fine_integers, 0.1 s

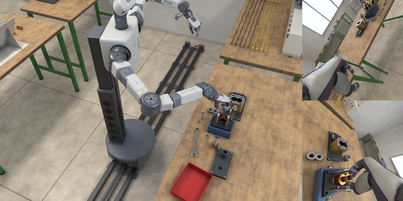R 689 -261 175, 21 -21 -96, 80 60 5, 19, tips 15 30 125, 24 64 125, 6 64 126, -10 40 66, -22 39 60. L 478 465 218, 15 15 -98, -78 62 -2, 19, tips 15 -23 124, 15 -71 125, 7 -44 74, -10 -41 66, -21 -40 59. Base. Camera 497 -1351 1372, -14 67 -73, 98 18 -3
68873,-26058,17486,12778,25506,-1297,1896,1520,2979,12454,2370,6379,12500,639,6369,12551,-975,4001,6593,-2162,3894,5955,47819,46500,21787,-12852,26486,1001,1906,1469,-2320,12415,1505,-7073,12542,659,-4379,7415,-957,-4052,6570,-2104,-3951,5917,0,0,0

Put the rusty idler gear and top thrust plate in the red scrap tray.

68873,-26058,15186,12780,25508,-1292,1922,1533,2958,12458,2371,6386,12498,637,6385,12558,-976,4001,6602,-2138,3896,5941,47823,46488,21757,-12852,26490,1001,1904,1494,-2366,12418,1498,-7049,12537,655,-4389,7436,-958,-4051,6574,-2169,-3953,5910,3,-3,0
